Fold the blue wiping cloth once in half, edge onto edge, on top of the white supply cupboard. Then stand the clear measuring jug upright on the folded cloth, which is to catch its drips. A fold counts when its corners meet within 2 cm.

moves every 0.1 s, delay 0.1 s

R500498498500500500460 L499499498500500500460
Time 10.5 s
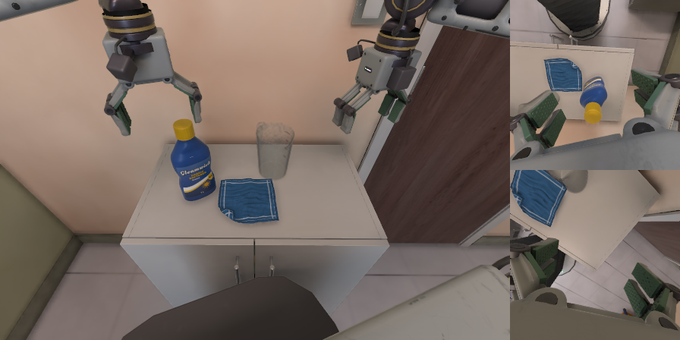C544 R562571358501600500594499533112e634524289 L459561343500600500405500467112e387520274

R496499502500501500460 L503500498500498500460
R490501508500501500460 L510502499500495500460
R482504515500503501460 L517506500500491500460
R475506522500504502461 L522512501500487500460
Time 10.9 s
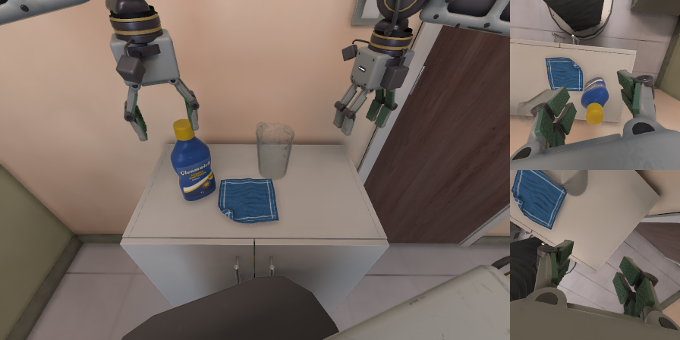C544 R559572361501600500595499532067e632521291 L462562343500600500407500462070e388520275

R471508528500505502500 L525518503501484500479
R467509531500505502500 L525525504501483500500
R465511532501505502500 L523529506500482499500e516505513
R464512533501506503500 L520531507500481499500e516506513
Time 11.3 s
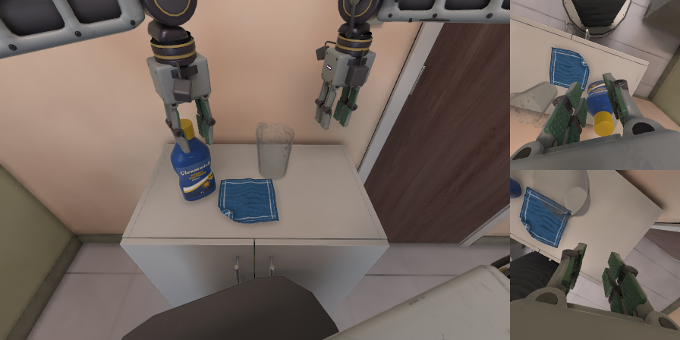C544 R547576373499600498597502525039e620510300 L473571345499600500419499442038e394521280

R465514532501506503500 L517532507501481500500e515508513
R467516531501505503500 L515534507501482500500e514511513
R472517526501504502500 L514534507500482499500e513512512
R481515518501503502500e482512522 L513534507500481499500
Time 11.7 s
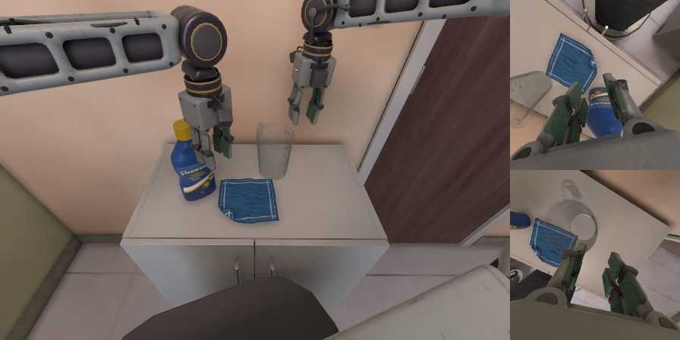C544 R533583387496600499598505517039e604506313 L480586349500600500438499422038e401523285

R489510509e494515516 L512535507501481500500
R496504503501501501500e499511509 L511536506501482500500
Re498504504 L509536506501482500500
R500498498 L507537505501481499500
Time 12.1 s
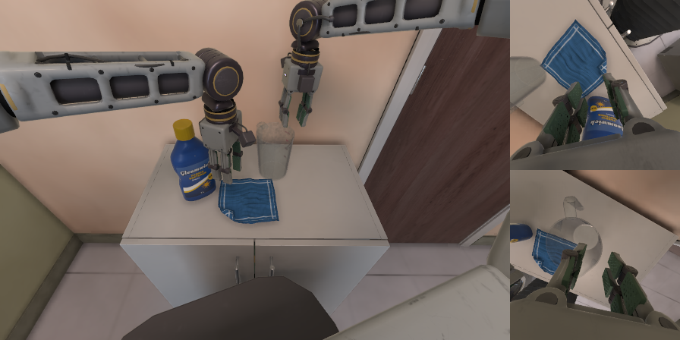C544 R529587391495600499599505515039e599510319 L486602352500600499462499407038e406528289

L506537506501481499500
L505538504500482500500
L504537504500482500500
L503534502501484500500e510515507
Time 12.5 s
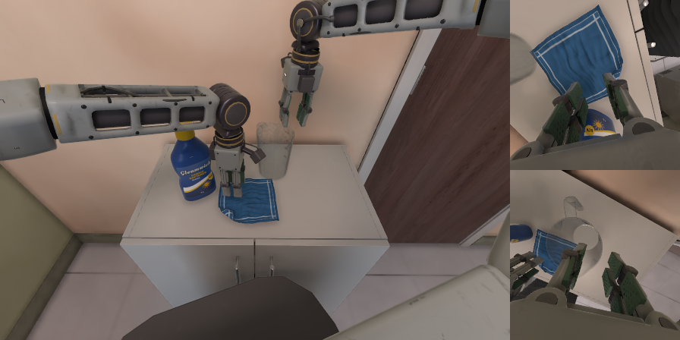C544 R529587391494600499599506515039e600510319 L488619355500600499489499401038e411536293

L501531500501487500500e508512505
L500524499501492500500
L500517499501496499500
L499510499
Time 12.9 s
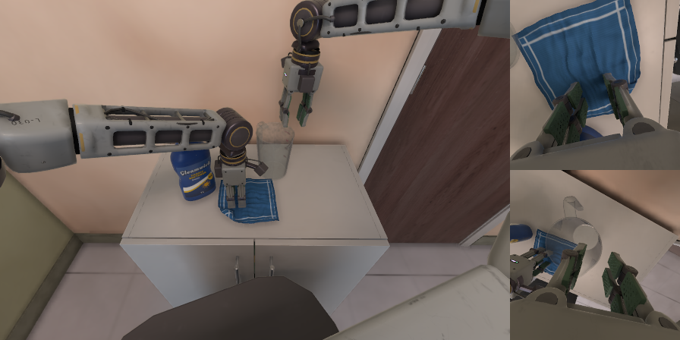C544 R529587391494600499599506515039e600510318 L489631355500600500506500400038e414541296

L499505499500500500500
hold
L500501498500500500500
hold
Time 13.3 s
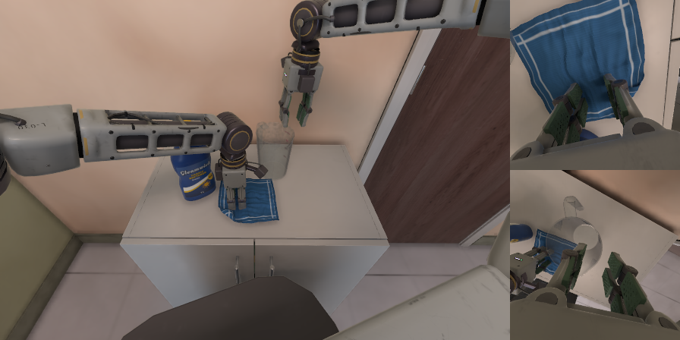C544 R529587391494600500599506515039e600510319 L489633356500600500507500400038e414543296

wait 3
R499497498
R499496498
hold
hold
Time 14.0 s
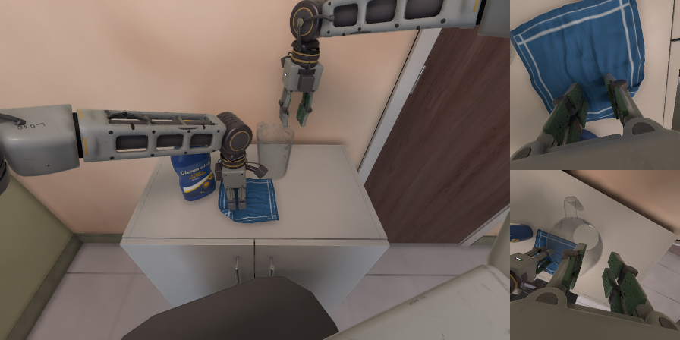C544 R529587391494600499599506515039e600510319 L489633356500600500507500400038e414543296

R500500499
R501508499500499500500
R503517500500498500500
R503526500500498500500
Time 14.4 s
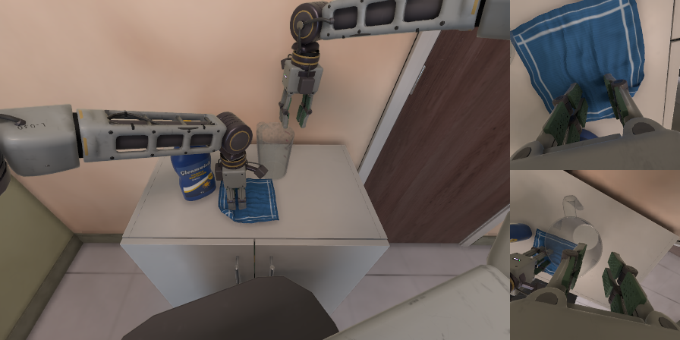C544 R529589391494600499599506516039e600510319 L489633356500600500507500400038e414543296

R501529500
R500527499
R499520499500500500480
R499511498
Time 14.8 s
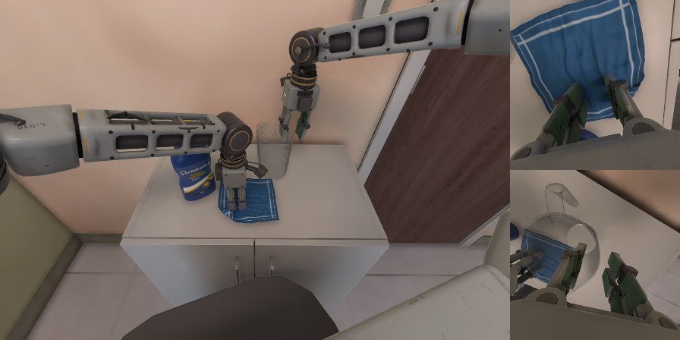C544 R530601392494600499598506517039e599514321 L489633356500600500507500400038e414543296

R500503499
hold
hold
R499498499501500500480
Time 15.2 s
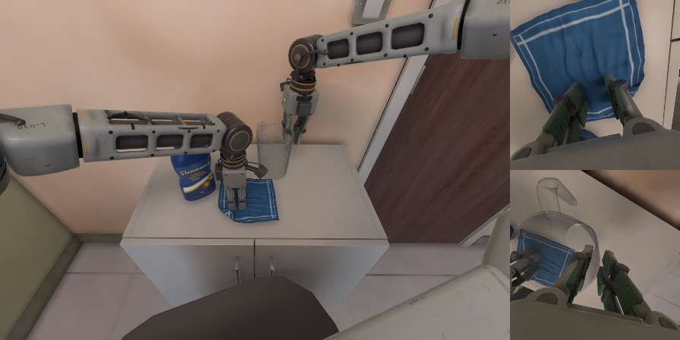C544 R530604392494600499598506517019e599515322 L489633356500600500507500400038e414542296

hold
hold
hold
hold
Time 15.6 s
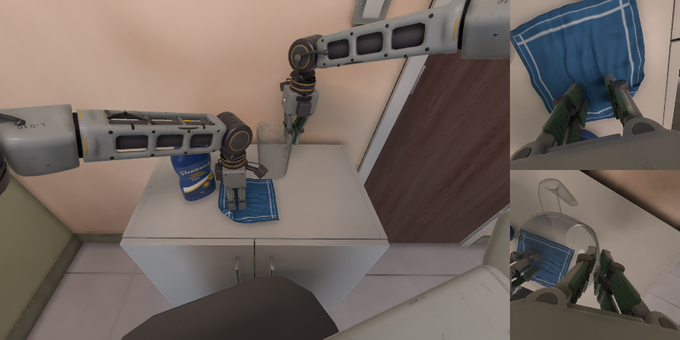C544 R530604392494600499598506517008e599515322 L489633356500600500507500400038e414543296

R501493498
R502486498
R503477499
R505472500
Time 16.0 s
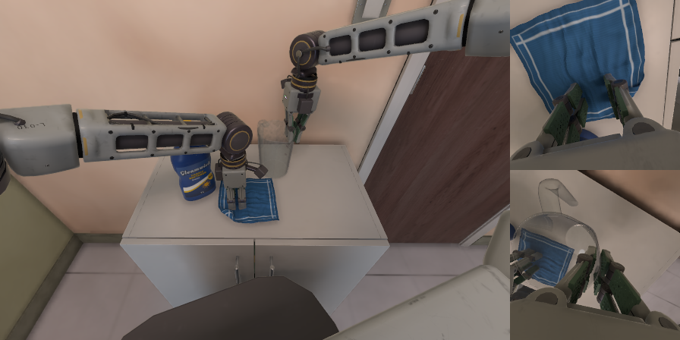C544 R531600391495600500598505517008e600514321 L489633356500600500507500400038e414542296

R504480500
hold
R499498498
hold
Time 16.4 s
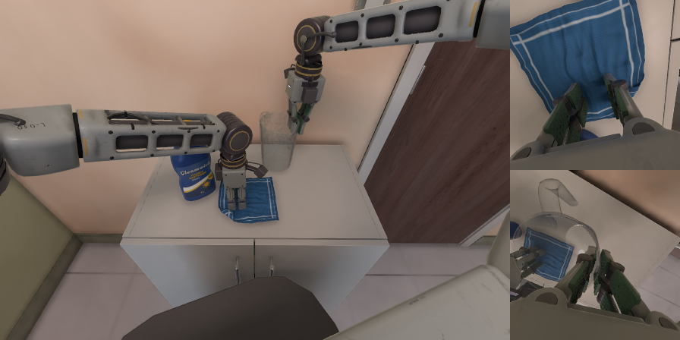C544 R532595392495600500598505517008e601512319 L489633356500600500507500400038e414543296

hold
hold
R505497498500503501500
R511496497500508501500
R518494497499513501500
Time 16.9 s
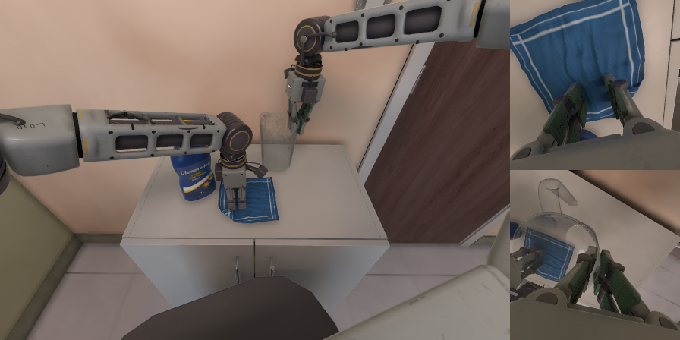C544 R533595392494600500599506515008e602512319 L489633356500600500507500400038e414542296

R523494496499517500500
R527496495500518500500
R528498495500518500500
R528499495500518500500
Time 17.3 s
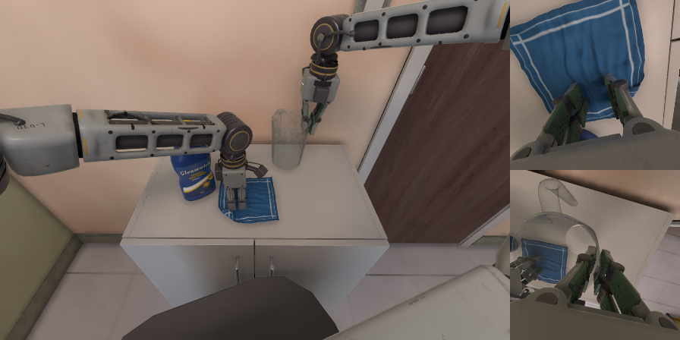C544 R542594390494600501600506492008e608512314 L489633356500600500507500400038e414542296

R528500495500519500500
R528500496500519500500
R528500495499519500500
R528499495499518500500
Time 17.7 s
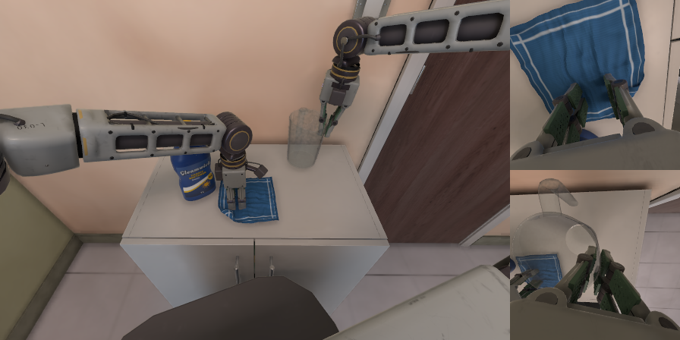C544 R554594389494600503593506465008e616514308 L489633356500600500507500400038e414543296

R527500495500518500500
R524505496500518500500
R521510496500517500500
R514514497500514500500
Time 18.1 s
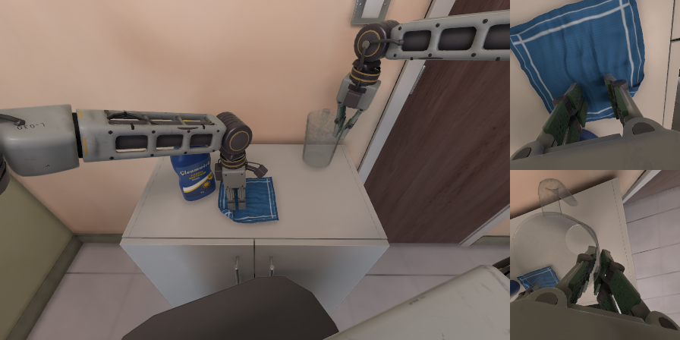C544 R566596387495600503580506441008e622516303 L489633356500600500507500400038e413543296

R508515498500509500500
R503512498500504500500
R500506498
R499501498
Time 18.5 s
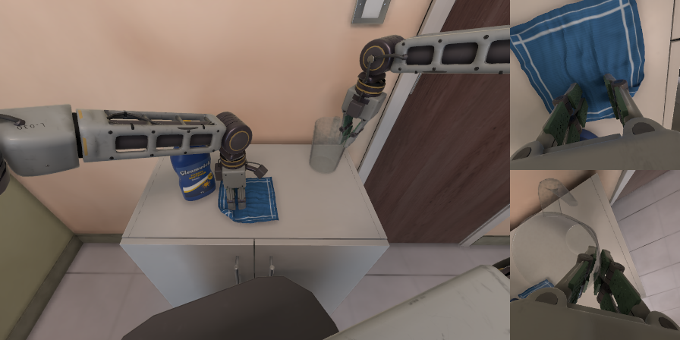C544 R570603387496600503571505430008e624518302 L489633356500600500507500400038e413543296

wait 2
R500499499500500500500
hold
R499499499500500500521
hold
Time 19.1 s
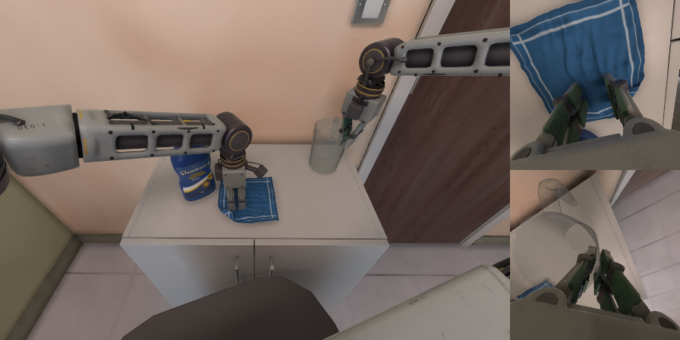C544 R570604387496600504571506430008e624519302 L489633356500600500507500400038e413543296

hold
hold
R500497498
R500490498
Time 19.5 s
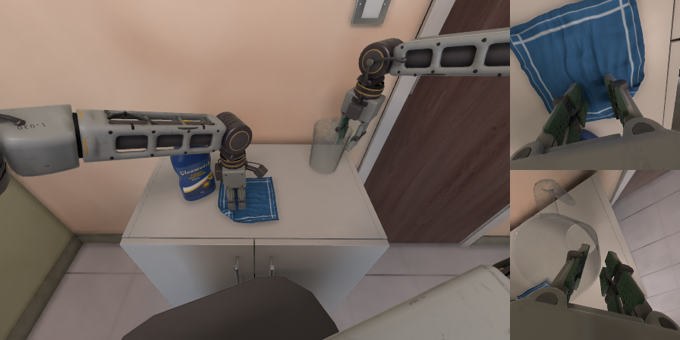C544 R570604387496600504571506430029e624519302 L489633356500600500507500400038e413543296

R500480498500501500508
R500469495
R499466488499502501500
R495474475498506503500
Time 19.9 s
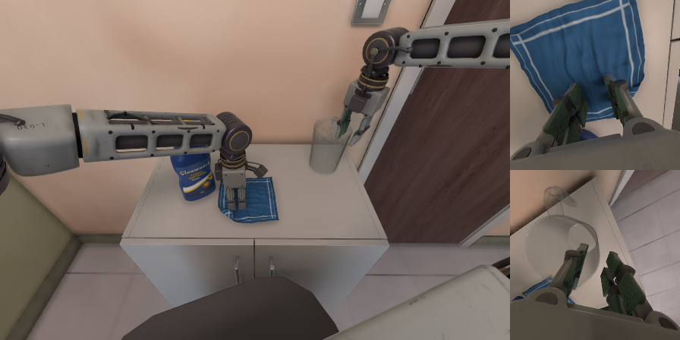C544 R570597386496600504570506429038e625517300 L489633356500600500507500400038e413543296

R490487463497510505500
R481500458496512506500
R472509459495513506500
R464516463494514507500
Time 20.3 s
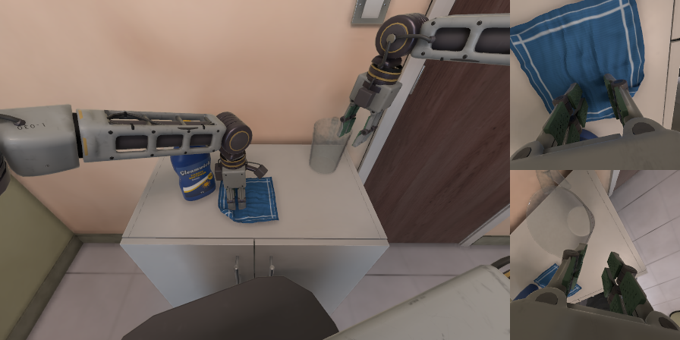C544 R566591374489599502560508421037e631520292 L489633356500600500507500400038e413543296

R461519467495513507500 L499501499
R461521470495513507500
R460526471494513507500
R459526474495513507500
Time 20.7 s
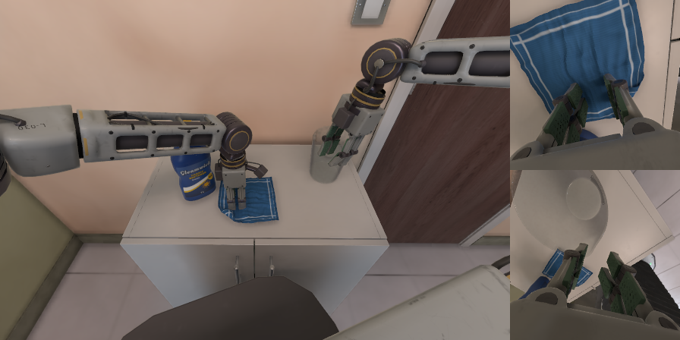C544 R550598360480598499543507410035e632521291 L489633356500600500507500400038e414543297

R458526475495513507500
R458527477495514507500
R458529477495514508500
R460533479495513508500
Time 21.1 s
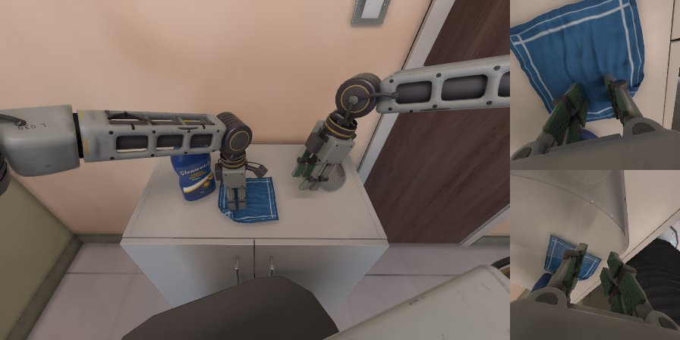C544 R533609350471596498524505403037e627518298 L489633356500600500507500400038e414543297

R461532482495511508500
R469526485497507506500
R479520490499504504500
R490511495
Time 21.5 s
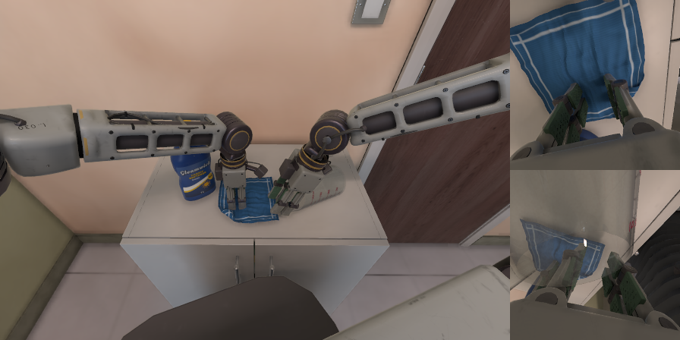C544 R517622342463593497508500400037e616515309 L489633356500600500507500400038e414543296

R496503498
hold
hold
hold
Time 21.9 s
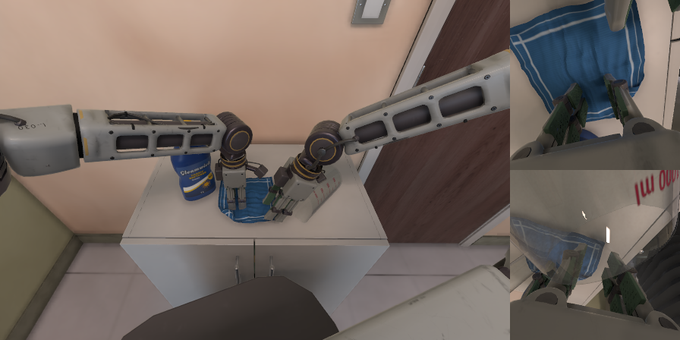C544 R515625341461592498507500400037e614514311 L489633356500600500507500400038e414543296

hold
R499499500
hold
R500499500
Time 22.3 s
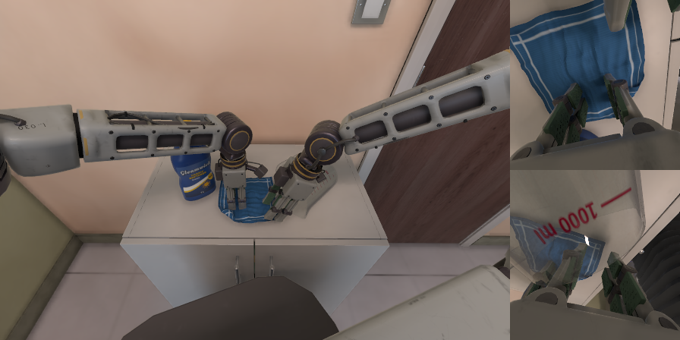C544 R515625341461592498507500400037e614514311 L489633356500600500507500400038e414543296

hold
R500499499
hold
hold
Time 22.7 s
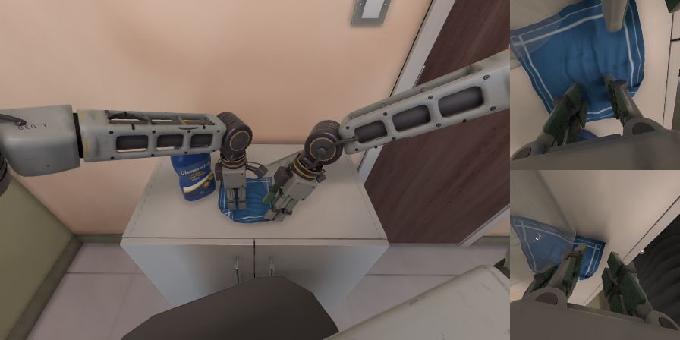C544 R515625341461592498507500400037e614515311 L489633356500600500507500400038e414543296

hold
hold
R501495496
R503490493
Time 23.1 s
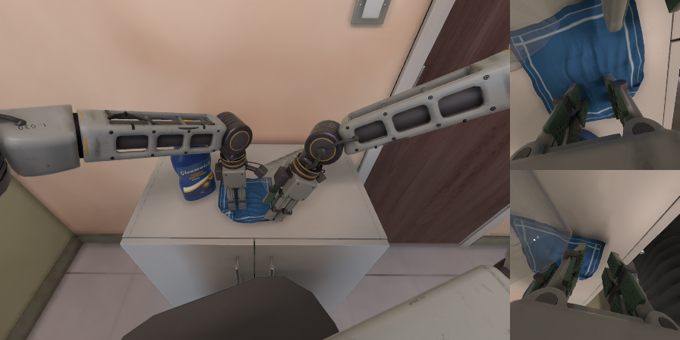C544 R515625341461592498507500400037e614515311 L489633356500600500507500400038e414543296

R507483490
R510477487
R512471490
R513467493
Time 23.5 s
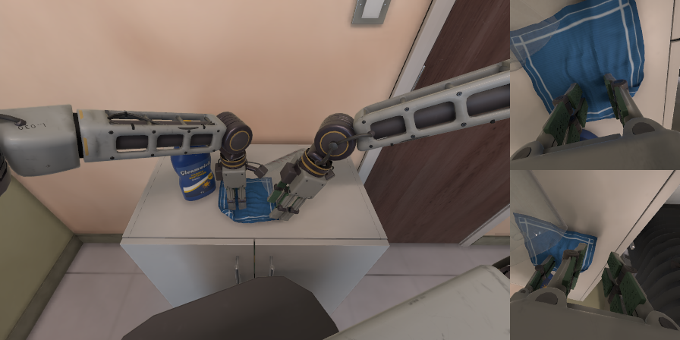C544 R518618337461592498507501400037e620515305 L489633356500600500507500400038e414543296

R515465496499499499540e529524477
R517464500500498498540e533540481
R520464504501497496540e526541487
R523467511503494492540e510516494
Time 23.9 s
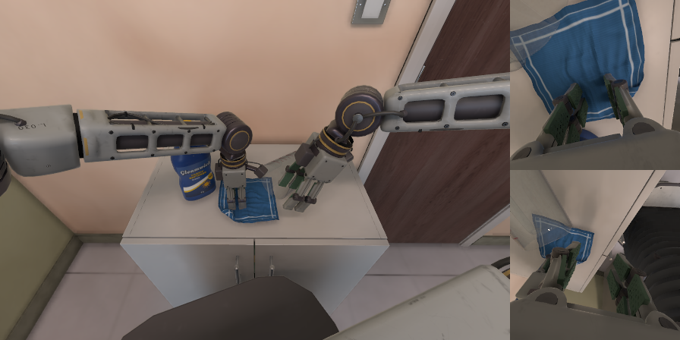C544 R526602337463593498509502400077e635529293 L489633356500600500507500400038e414543296

R524473518504490489535e495488500
R521480527505487487500e484469507
R516488534505487486500e475463515
R511496540505488486500
